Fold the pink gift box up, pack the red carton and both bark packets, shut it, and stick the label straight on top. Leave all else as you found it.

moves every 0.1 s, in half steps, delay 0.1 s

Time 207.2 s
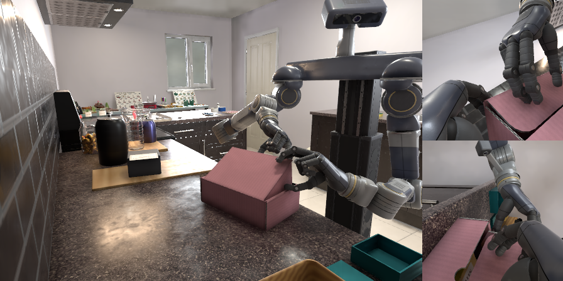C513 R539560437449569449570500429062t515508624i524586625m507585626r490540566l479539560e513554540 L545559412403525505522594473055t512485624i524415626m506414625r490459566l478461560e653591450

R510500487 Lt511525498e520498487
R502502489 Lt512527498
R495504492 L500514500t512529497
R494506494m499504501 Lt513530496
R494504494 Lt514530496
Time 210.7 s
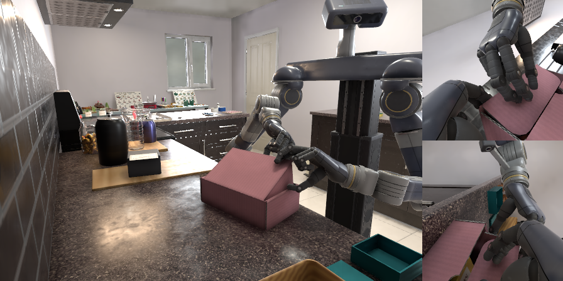C513 R541559434449570450570500428022t515531623i523565625m507570625r490540564l478539558e531575528 L546559414407536500532584457058t513488621i523415626m506414625r490459566l478461560e662588438

R500504504r500500497l501501497 L494516510471504486500
R500502507t499490503i501504502m499501502r500500502l500500502 L493518512467504482500
R502502508t499489503i501505501r500501503 L494518513467504482500i502501499
R507500511m499503502l500500503 L494516513462506481500e518468433
R513492517r500500502l500500502 L494516513457506478500i502500500e516458421
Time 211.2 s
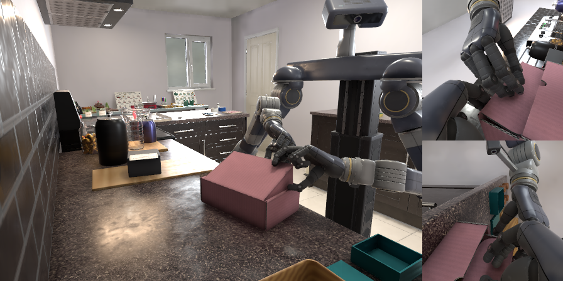C513 R542561435448570450569500428022t515529624i524566625m507566625r490540565l479539559e534577529 L545561416411545492539566437059t513489621i523416625m506414625r490459566l478461560e666582424

R518480521m499502501l500500501 L494516513455504474500e509450414
R512470526501500498500 L494514510454504476500i502499501e501446416
R475468548500494493500m500501500 L496514510453504478500i502498500e492448422
R430470574498490485500e506506558 L499510513454504479500t500498502i502499500e481452432
R408474591496490481500e514510568 L498506511458502481500t498491503
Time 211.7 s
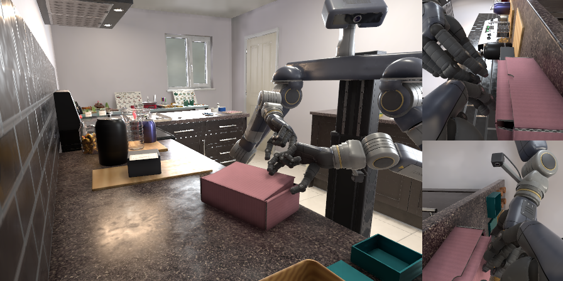C513 R541555444452571449571498430025t515527625i524567625m506568626r490540566l479539560e533577535 L544565417421555474546525415073t517502621i524415625m506414625r490459566l478461560e665569403

R405476592493496481500m500499500e516506562 L499504509466502483500t498490503i501499500
R410480580485514479500 L500502504480502490500
R418484564474532477500 L501496498
R433490548469546478500 L507468488504498493500
R445494536468552480500 L511442479510494485500i500499500
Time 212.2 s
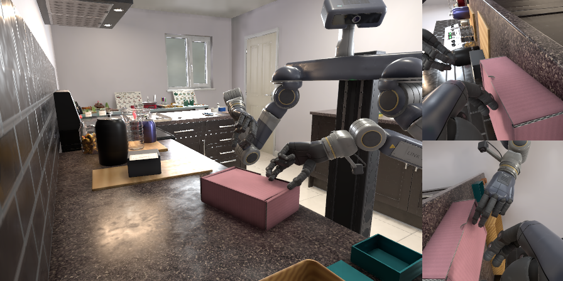C513 R517550465459571442559472424025t515527625i524567625m506567626r490540566l479539560e546584546 L544564418426557464546503411063t515492624i525415625m506414625r490459566l478461560e661562395

R451496529469552481500 L499448483518490471500i499500500
R454496528468552483500 L482468487526486458500e423414435
R453496527468554483500 L471478489531486451500i499500500e411412447
R454496525468552483500 L469482490532484449500e410420463
R455496526468552483500 L470486491532484449500e412430478
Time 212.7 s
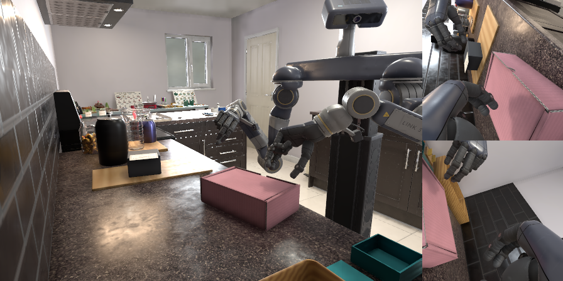C513 R503548473443562447511441420025t515527625i524567625m506567626r490540566l479539560e570591540 L542555413456586473557504418063t515492624i524414625m506414625r490459566l478461560e641540381

R455496526468552483500 L472488492531484451500e416440490
R455496524470552484500 L473488490531484451500e420448500
R453500523470552484500 L473490490529484454500
R451504521472550488500 L483494494518490471500
R452508517475546491500
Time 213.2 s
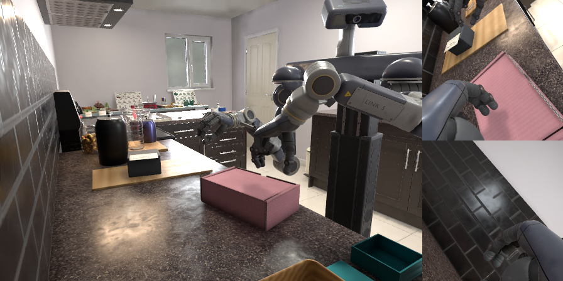C513 R489548480430559461465423446025t515527625i524567625m506567626r490540566l479539560e583591536 L536552412501600496568497427063t515492624i524414625m506414625r490459566l478461560e621528381

R452512513477542495500
R453518508481538500500
R449522506485536505500
R447526505487534506500
R446530504489534507500
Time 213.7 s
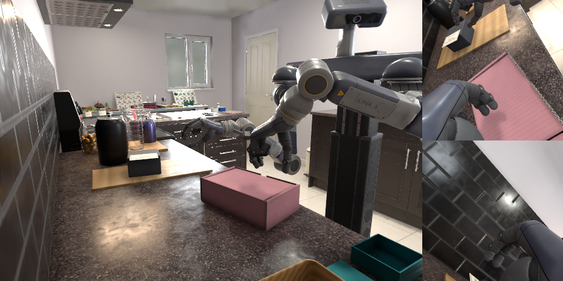C513 R476552483420555476450417475025t515527625i524567625m506567626r490540566l479539560e582592537 L536552412503600497569496427063t515492624i524414625m506414625r490459566l478461560e621528381

R444534503489534510500
R442534502489534510500
R456522503492526509500
R479506503496512507500
hold
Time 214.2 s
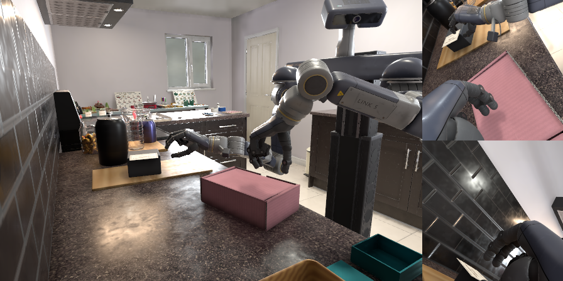C513 R460560484412547497453412497025t515527625i524567625m506567626r490540566l479539560e569591538 L536553411503600497569496427063t515492624i524414625m506414625r490459566l478461560e621528381

hold
R503498502
hold
R499502502t500501500m500499500 Lt500496500i500505500m500504500
R492508502t500506499i500498500m500497499r500500499l500500499 Lt500488500i500512500m500512500
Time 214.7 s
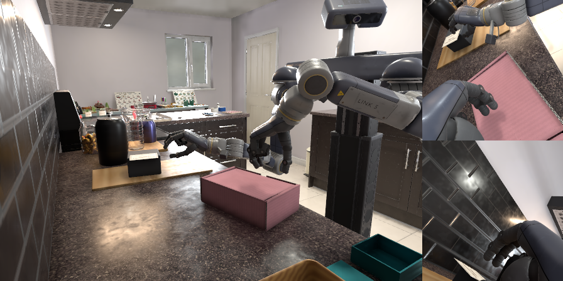C513 R460560484412547497453412498025t515527625i524567625m506567626r490540566l479539560e569591538 L536553412503600497569496427063t515492624i524414625m506414625r490459566l478461560e621528381

R482514503t500502500m500498500r499500500l501500500 Lt500488500i500512500m500512500
R475518503t500504499m500498499r500500499 Lt500489500i500512500m500512500
R475518503t500498500m500501500r500500501 Lt500491500i500505500m500505500
R479512503 Lt500498500i500505500m500505500
R482506503m500501500 Lt500497500i500503500m500503500
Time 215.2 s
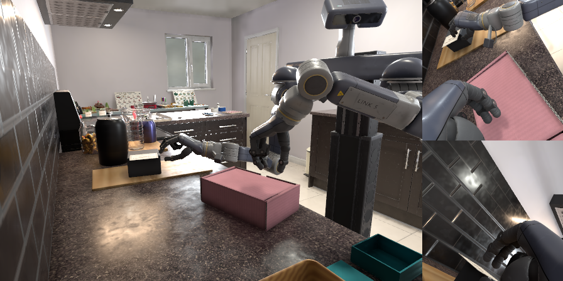C513 R454565484412547497453412498019t515530624i524565625m506564625r490540566l479539560e566591538 L536553412503600497569496427032t515477625i524429625m506429625r490459566l478461560e621528381

R485504502 Lt500497499m500502499l501500499
R486502500 Lt501484496i499507498m500507497r500500498l501500498
R487500499 Lt500496499i499502499m500502499r500501500l501500500
R487500499e476494504 Lt501489498i499506499m500506499r500500498l500500498
R487500502 Lt499507502i500497501m500497502r500500501l500500501
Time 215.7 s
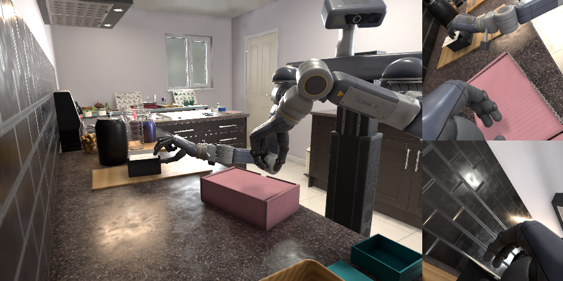C513 R450566484412547497453412498021t515529624i524565625m506565625r490540567l479539560e561590538 L536553412503600497569496427017t516468623i523436624m506435624r490460565l479461559e621528381

R486500503
hold
hold
R502498501
hold
hold
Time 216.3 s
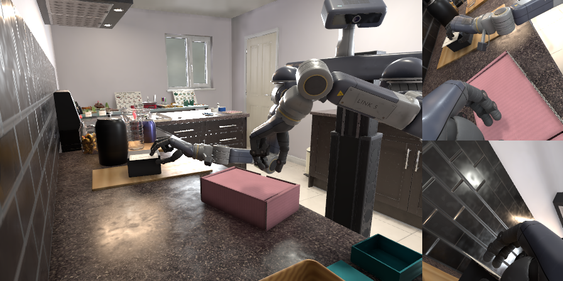C513 R447566484412547497453412498021t515529624i524565625m506565625r490540567l479539560e559589539 L536553412503600497569496427026t515474624i523433625m506433625r490460566l479461560e621528381

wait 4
Rt500505500i500495500m500496500
hold
Ri500495500m500496500
Rt500504500i500495500m500496500
Rt500504500i500495500m500496500
Ri500495500m500496500
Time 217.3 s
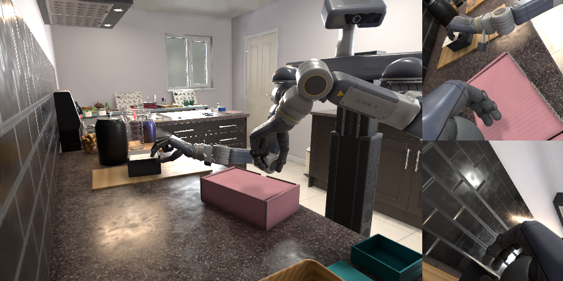C513 R447566484412547497453412498011t515534624i524559625m506560625r490540567l479539560e559589539 L536553412503600497569496427026t515474624i523433625m506433625r490460566l479461560e621528381

Rt500504500i500495500m500496500
Rt500504500i500495500m500496500
Rt500504500i500496500m500495500
Rt500502499i499498499m500499499r500500499
Rt501507497i498497498m500498498r500500497l500500498
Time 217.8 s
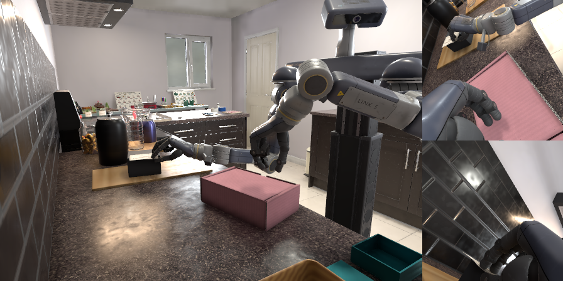C513 R447566484412547497453412498002t515537625i524553626m506555626r490540567l479539560e559589539 L536553412503600497569496427026t515474624i523433625m506433625r490460566l479461560e621528381

Rl500500497
Rt501508498i499495499m500496499r500500497
Rt501506499i499495499r500500497l500500497
Ri499494498r500500497
Ri499495498m499495498r500500497l500500498
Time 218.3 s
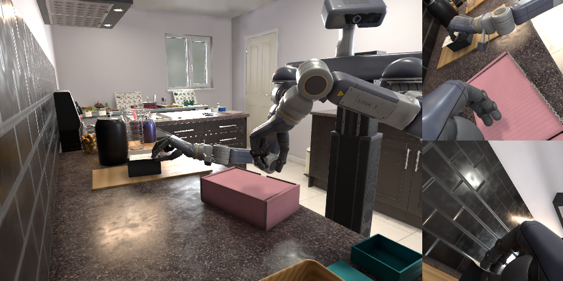C513 R447566484412547497453412498000t515539624i524553626m507556625r490540563l479539557e559589539 L536553412503600497569496427026t515474624i523433625m506433625r490460566l479461560e621528381

Rr500500497l500501498
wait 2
Rr500501499l500501498
R503500499
R505500492
R508500479r499501499
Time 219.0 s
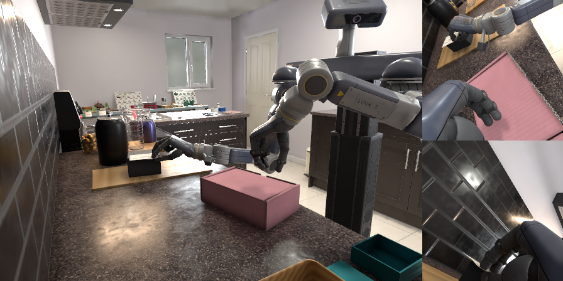C513 R447566484412547497453412498000t515540624i524553626m506555626r491541558l478541552e559589539 L536553412503600497569496427026t515474624i523433625m506433625r490460566l479461560e621528381

R511500467498500499500
R517498454
R523496441t508506499r500501499
R525476449
R531446458
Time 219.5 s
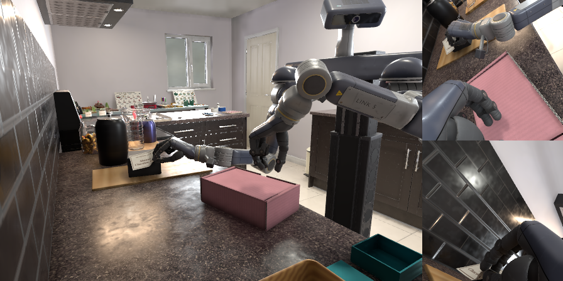C513 R450565474412547497453412499000t513540624i523551625m506553625r490542557l478541552e554588535 L536553411503600497569496427026t515474624i523433625m506433625r490460566l479461560e621528381

R540424470500492500500
R549416486500478500500
R549432497500464500500
R545460504500452500500
R539482505500448500500e537510542
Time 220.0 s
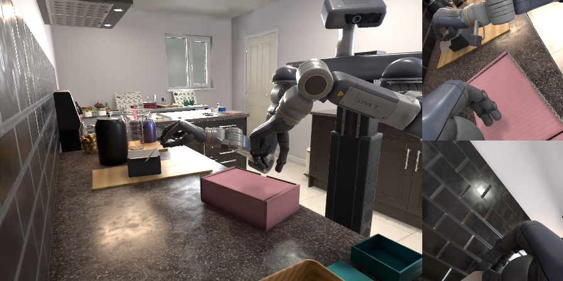C513 R462547467414548480454412489000t514540624i523551625m506553625r490542557l478541552e557589537 L536553412503600497569496427026t515474624i523433625m506433625r490460566l479461560e621528381

R532488506500452500500e522502544
R525492506499456502500e503494552
R524492503499458502500e481482573
R526494504500456500500e453462605
R526496504500456500500e436434630
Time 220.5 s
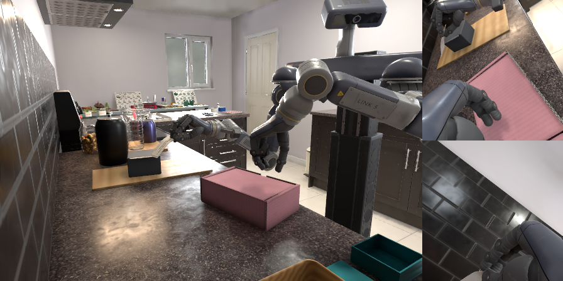C513 R470544466430546446464411471000t514540624i523551625m506553625r490542557l478541552e556585556 L536553411503600497569496427026t515474624i523433625m506433625r490460566l479461560e621528381

R525500506499456497500e427402640
R523502505500458496500e420372632
R521500504501462498500e419348612
R520498503500462500500e421332581
R522496502500456500500e427326549
